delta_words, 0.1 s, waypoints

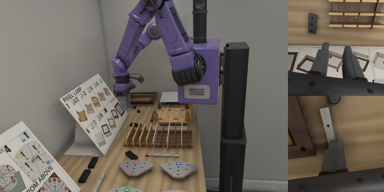R -181 511 1319, 0 100 0, -14 0 -99, 0. L -121 385 977, 0 100 0, -34 0 -94, 28. Base. Camera 531, -3 33 94, 100 8 0

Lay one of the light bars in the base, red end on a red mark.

R right 1 up 13 near 1 cw 1 open 26 L right 0 B500500500
